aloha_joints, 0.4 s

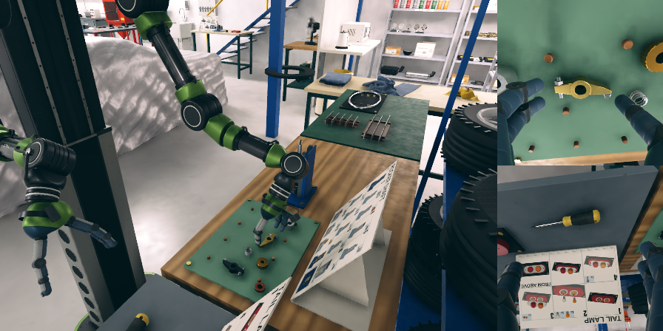R joints 0 -41 137 -44 -68 -70, 335 -290 1079, 57 0 -82, 0 100 0, 126, tips 0 -75 146, 12 74 147, -12 74 147. L joints -1 26 54 37 -95 77, 567 153 927, -10 3 -99, -25 -97 0, 79, tips 0 49 145, 12 -48 147, -12 -47 147. Torso joints 829. Base. Camera 875 -511 1581, -44 75 -49, 86 51 1
[-0.010, 0.449, 0.936, 0.654, -1.656, 1.337, 0.63, 0.000, 0.049, 0.145, 0.012, -0.048, 0.147, -0.012, -0.047, 0.147, -0.004, -0.721, 2.396, -0.762, -1.192, -1.226, 1.00, 0.000, -0.075, 0.146, 0.012, 0.074, 0.147, -0.012, 0.074, 0.147, 0.829, 0.000, 0.000, 0.000]

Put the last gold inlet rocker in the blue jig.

[-0.016, 0.470, 0.842, 0.653, -1.593, 1.296, 0.56, 0.000, 0.043, 0.145, 0.012, -0.043, 0.147, -0.012, -0.043, 0.147, -0.005, -0.721, 2.396, -0.762, -1.191, -1.226, 1.00, 0.000, -0.075, 0.146, 0.012, 0.074, 0.147, -0.012, 0.074, 0.147, 0.829, 0.000, 0.000, 0.000]
